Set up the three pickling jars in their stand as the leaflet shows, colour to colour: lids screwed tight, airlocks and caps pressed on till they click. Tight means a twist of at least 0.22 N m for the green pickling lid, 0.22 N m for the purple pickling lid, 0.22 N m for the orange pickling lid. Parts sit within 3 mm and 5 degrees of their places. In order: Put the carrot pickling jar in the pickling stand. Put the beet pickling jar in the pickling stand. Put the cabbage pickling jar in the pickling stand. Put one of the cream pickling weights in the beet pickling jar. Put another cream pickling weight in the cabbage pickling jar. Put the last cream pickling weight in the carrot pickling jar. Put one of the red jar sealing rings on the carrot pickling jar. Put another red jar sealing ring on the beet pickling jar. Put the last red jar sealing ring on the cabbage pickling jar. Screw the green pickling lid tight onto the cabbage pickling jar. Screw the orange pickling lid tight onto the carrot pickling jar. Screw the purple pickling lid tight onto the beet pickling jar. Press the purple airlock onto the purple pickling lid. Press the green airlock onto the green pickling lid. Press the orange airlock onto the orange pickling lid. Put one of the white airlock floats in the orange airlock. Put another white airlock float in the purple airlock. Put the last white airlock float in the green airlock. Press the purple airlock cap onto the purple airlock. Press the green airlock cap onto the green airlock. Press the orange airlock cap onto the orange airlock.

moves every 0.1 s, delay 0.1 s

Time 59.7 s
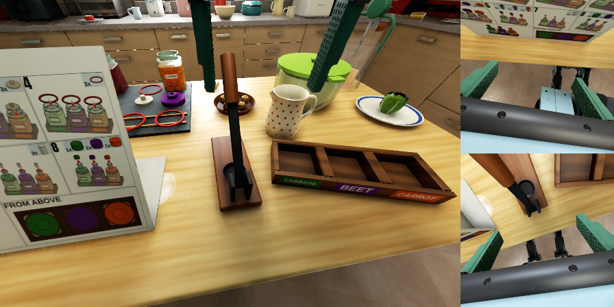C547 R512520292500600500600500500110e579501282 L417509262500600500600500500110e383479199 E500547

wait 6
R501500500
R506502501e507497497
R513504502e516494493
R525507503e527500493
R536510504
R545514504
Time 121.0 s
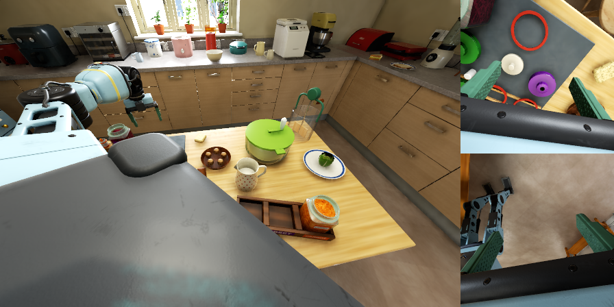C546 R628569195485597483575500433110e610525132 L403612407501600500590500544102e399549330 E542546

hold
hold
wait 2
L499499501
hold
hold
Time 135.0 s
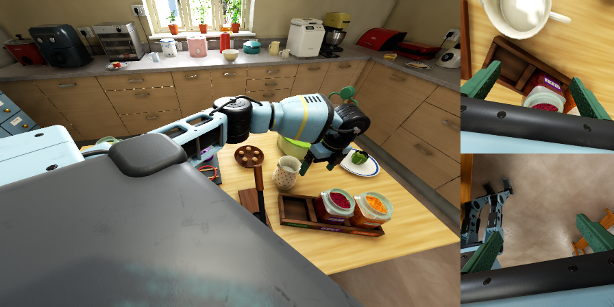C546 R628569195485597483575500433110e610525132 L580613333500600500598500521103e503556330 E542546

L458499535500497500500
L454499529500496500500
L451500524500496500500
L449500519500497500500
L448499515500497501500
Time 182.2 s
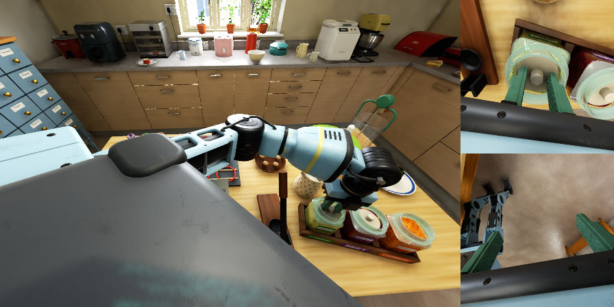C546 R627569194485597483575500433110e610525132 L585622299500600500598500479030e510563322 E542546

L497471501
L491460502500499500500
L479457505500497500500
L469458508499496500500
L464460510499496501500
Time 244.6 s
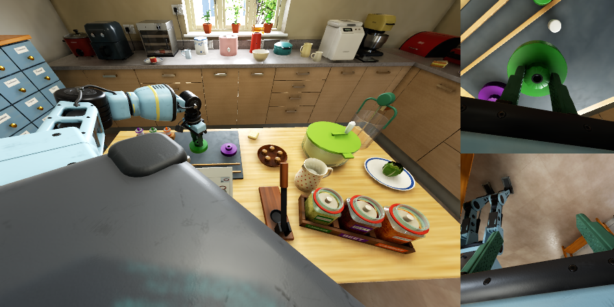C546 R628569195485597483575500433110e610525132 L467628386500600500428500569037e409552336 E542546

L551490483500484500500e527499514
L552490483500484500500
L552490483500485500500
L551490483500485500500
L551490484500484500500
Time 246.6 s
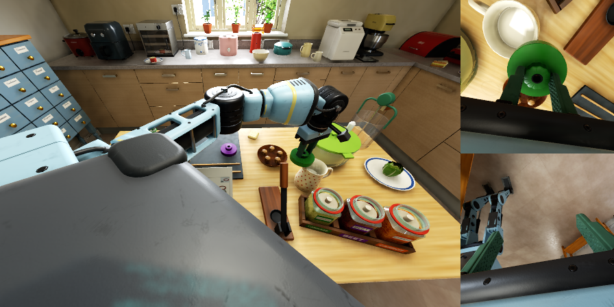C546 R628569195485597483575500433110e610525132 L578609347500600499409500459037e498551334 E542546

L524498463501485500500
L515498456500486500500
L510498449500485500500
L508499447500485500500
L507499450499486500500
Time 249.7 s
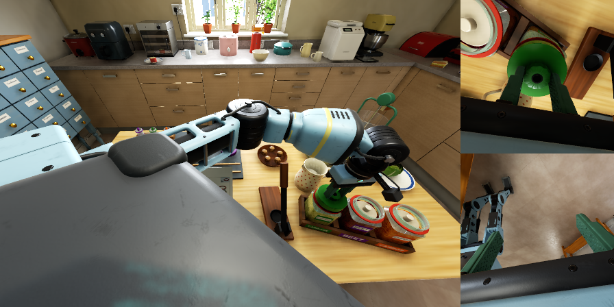C546 R628569195485597483575500433110e610525132 L587614307500600500400500502037e511554324 E542546

L501502501499555499500
L501502501499554499500
L501502501499554499500
L501502501500555499500
L501502500499554499500
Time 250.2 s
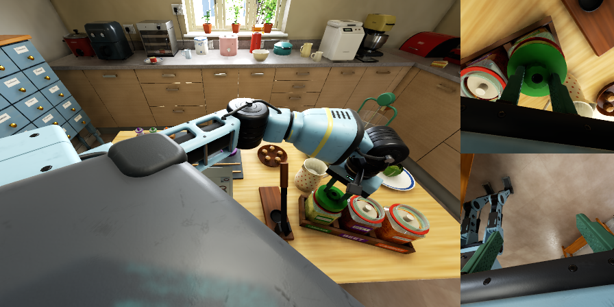C546 R628569195485597483575500433110e610525132 L587614307499600500448500586037e511554324 E542546

L501502500499555499500
L501502500499555499500
L501502500499554499500
L501502500499554500500
L501502500499554500500
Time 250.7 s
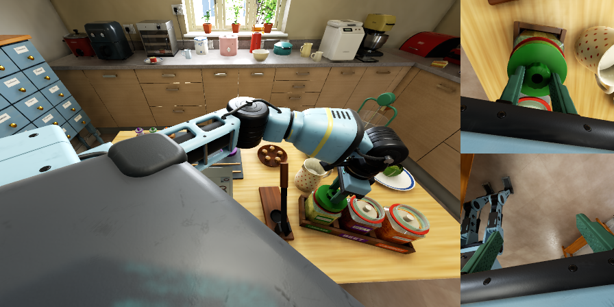C546 R628569195485597483575500433110e610525132 L587614307500600501545500589037e511553324 E542546

L501502500499555500500
L501502500499555500500
L501502500499555500500
L501502500499554500500
L501502500499554500500
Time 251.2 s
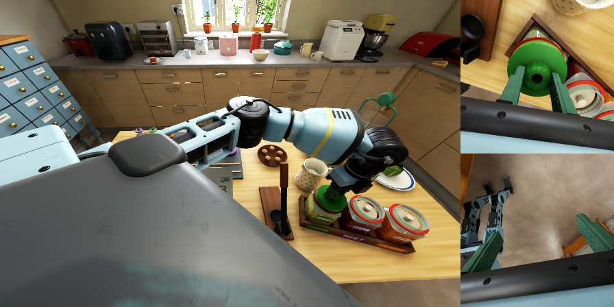C546 R628569195485597483575500433110e610525132 L587615307500600501600500509037e511553324 E542546

L501502500499554500500
L501502500499554500500
L500502500500555499500
L500502500500555499500
L500502500499554500500
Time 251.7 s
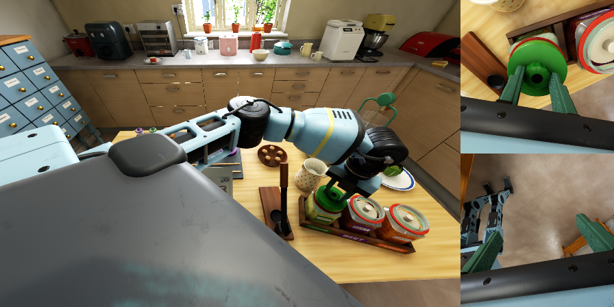C546 R628569195485597483575500433110e610525132 L587615307500600500561501421037e511553324 E542546

L500502500499551500500
L500501500499532500500
L500501500499512500500
hold
hold
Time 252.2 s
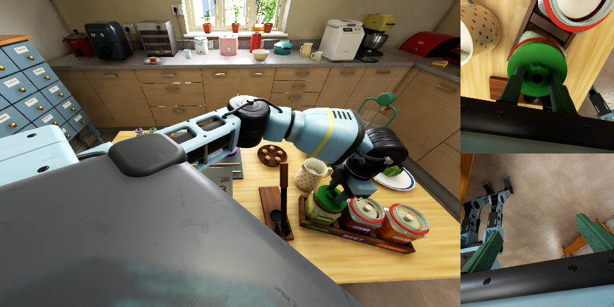C546 R628569195485597483575500433110e610525132 L587615307500600501497501400037e511552323 E542546

L500500500499500500510
L500499500499499500500
L500498499499493500500
L500497499500483500500
L500498500500467500500
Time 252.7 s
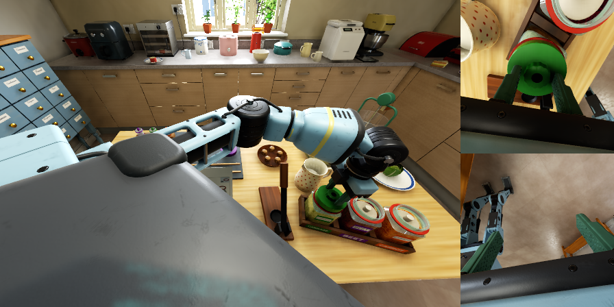C546 R628569195485597483575500433110e610525132 L587614307500600500505500400047e511552323 E542546

L500500500500453500500
L500501500500447500500
L501500500500445500500
L500500500500446501500e501497499
L500500500500446501500
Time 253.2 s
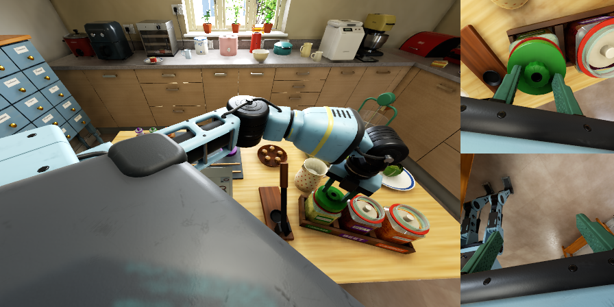C546 R628569195485597483575500433110e610525132 L587614307500600500581500442047e511552324 E542546

L500500500501445500500
L500501500501446500500
L500501500500445500500
L500500500500445500500
L500500500500446501500
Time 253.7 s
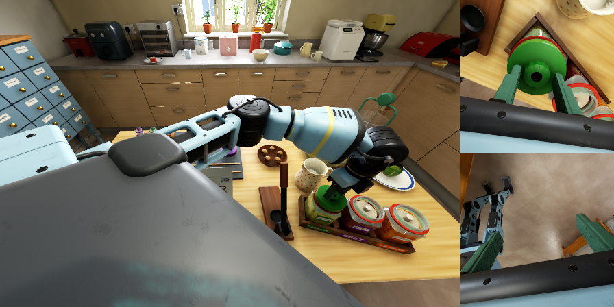C546 R628569195485597483575500433110e610525132 L587614307500600500592500539047e511552324 E542546

L500500500500446501500
L500500499500446500500
L500500500501448500500
L500501500501461500500
L500502500500476500500
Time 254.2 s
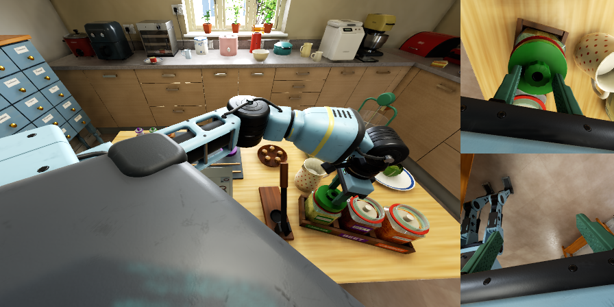C546 R628569195485597483575500433110e610525132 L587614307500600500519500598047e511552324 E542546

L500502500500488500500
hold
hold
L500500500500500500481
hold
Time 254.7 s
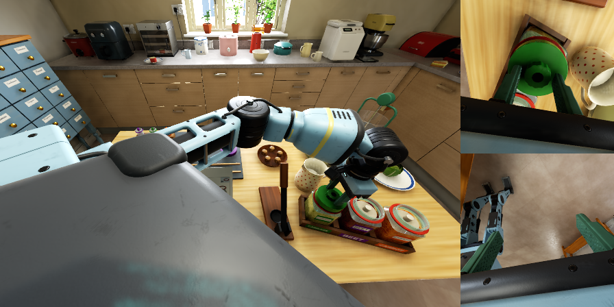C546 R628569195485597483575500433110e610525132 L587615307500600500503500600047e511553323 E542546

hold
hold
L500500500500504500500
L500500500500520500500
L500500500500537500500
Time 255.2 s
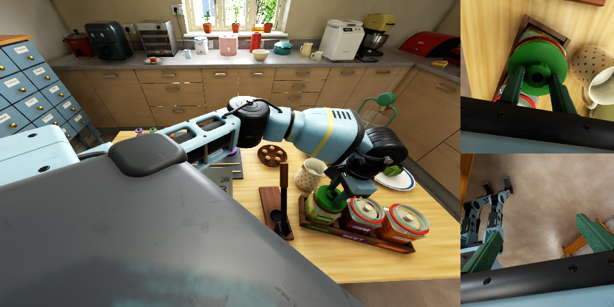C546 R628569195485597483575500433110e610525132 L587615307500600500509500600037e511553323 E542546

L500500500500546500500
L500500500499547500500
L500500500499547500500
L500500500499547500500
L500500500499547500500
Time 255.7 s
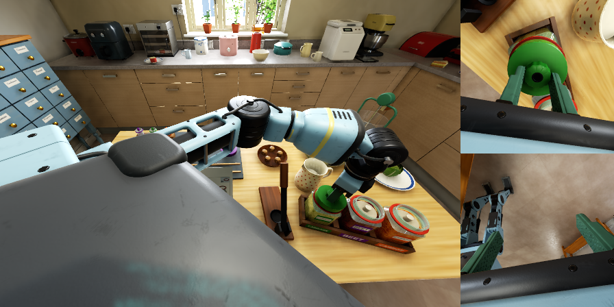C546 R628569195485597483575500433110e610525132 L587615307500600501581500559037e511552323 E542546

L500500500499547500500
L500500500499547500500
L500500500500547500500
L501500500500547500500
L501500500499546500500
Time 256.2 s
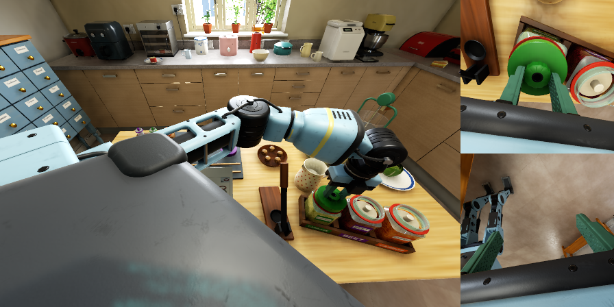C546 R628569195485597483575500433110e610525132 L587615307500600500597500475037e511552324 E542546

L501500500499538499500
L501500500500529499500
L501500500500522499500
L501500500500517499500
L501500500500514500500
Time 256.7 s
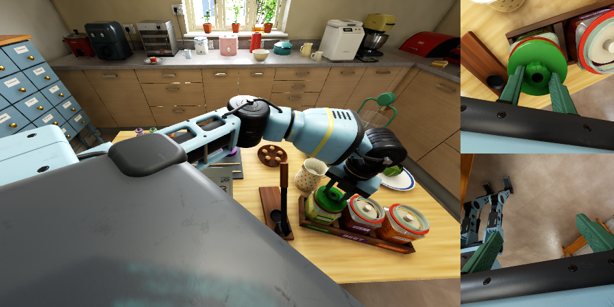C546 R628569195485597483575500433110e610525132 L587615307500600500567500426037e511552324 E542546

L500500499500512500500
L500500499
hold
hold
L501500500499508500500
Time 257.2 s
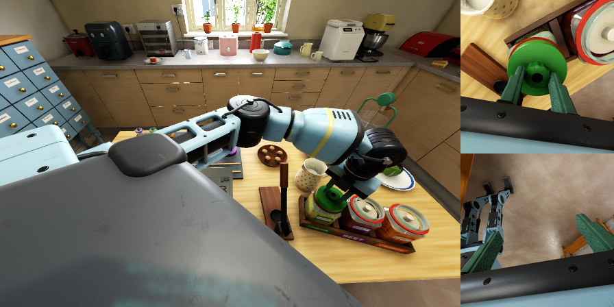C546 R628569195485597483575500433110e610525132 L587615307500600500557500418036e511552324 E542546

L501500500499515500500
L500500499500512500500
L500500500
hold
hold
L500500500500502500513
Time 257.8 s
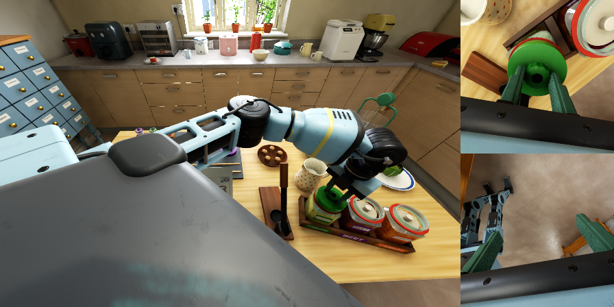C546 R628569195485597483575500433110e610525132 L587615307500600500545500411036e511552323 E542546

hold
hold
hold
L500496500
L500490500
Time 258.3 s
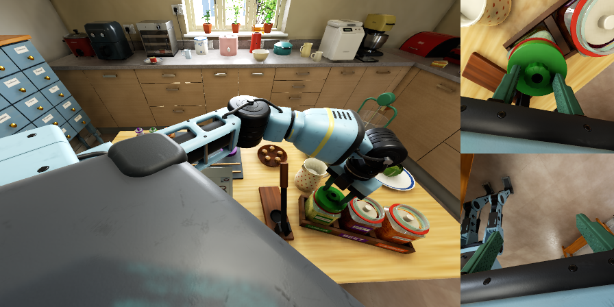C546 R628569195485597483575500433110e610525132 L587615307500600500544500410049e511552323 E542546

L498480503500498500509
L493471507500495500500
L486466515500491500500
L477467523500486500500
L471467530500482500500
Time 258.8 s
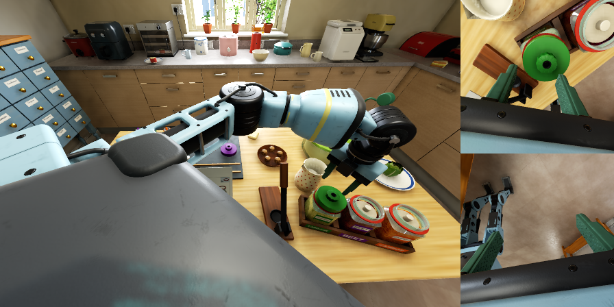C546 R628569195485597483575500433110e610525132 L583602312500600500553500415058e508546327 E542546

L469468532499480500500
L465470530499479500500
L461474528500479501500
L457479525500479501500e458487519
L452485522500478501500e453490518
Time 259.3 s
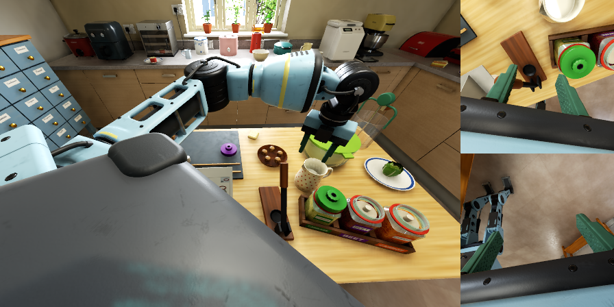C546 R628569195485597483575500433110e610525132 L564586328500600500581500441058e489538339 E542546

L449492518500479501500e450495516
L447498515500479500500
L446504512499479500500
L447509511499480501500
L448513511500480501500
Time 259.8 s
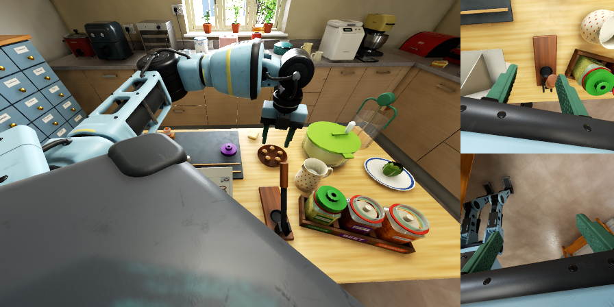C546 R628569195485597483575500433110e610525132 L536584337501600500597499477058e461536347 E542546

L449516512500480501500
L449518512500480501500
L449520511500480501500
L450521511500480500500e449507488
L450522511499480500500
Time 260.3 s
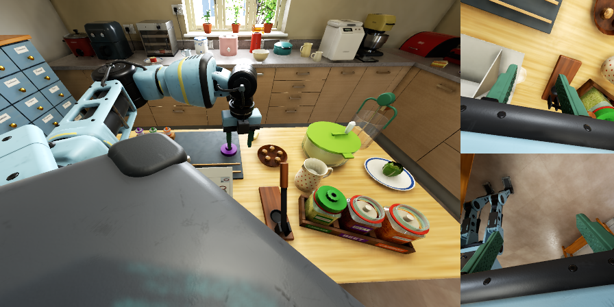C546 R628569195485597483575500433110e610525132 L508594344500600501599500515058e433541346 E542546

L450522511499480500500
L450523511500480501500
L450522511500480501500
L451522511500481501500
L451522511500481500500
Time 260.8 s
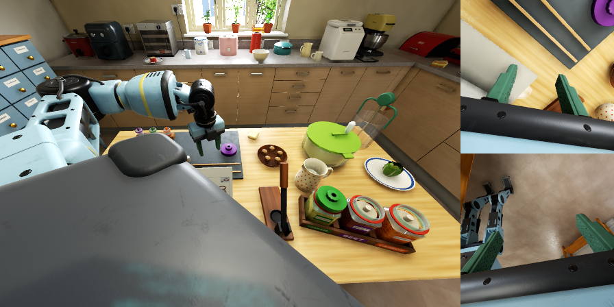C546 R628569195485597483575500433110e610525132 L481605350500600500586500551058e407546335 E542546

L450523511500480500500
L450522512501480501500
L450522512501480501500
L451522511500480500500
L450522511500480500500e480501475
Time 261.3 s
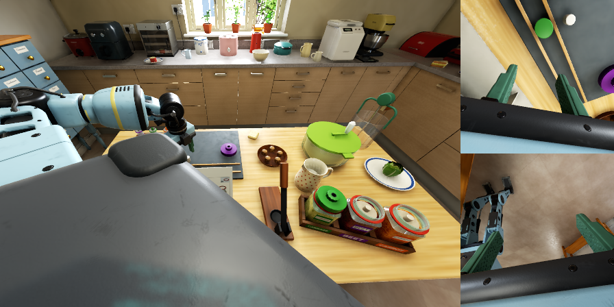C546 R628569195485597483575500433110e610525132 L455618357500600500562500579058e389546320 E542546

L450522511500480500500
L451522511501480500500
L451521511501480501500
L452521510500481501500
L457519510500483500500e494502490
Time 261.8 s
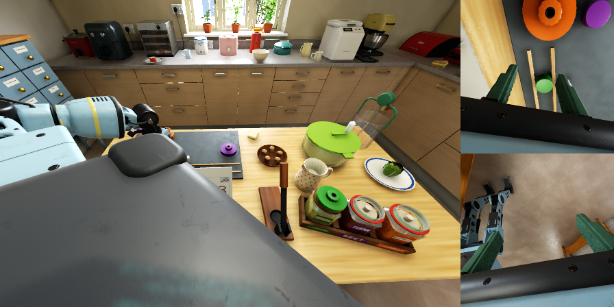C546 R627569194485597483575500433110e610525132 L428630363500600500528500596058e380545308 E542546

L464516508500486500500
L474512506501489500500
L483508503501493500500
L491504502500496500500
hold
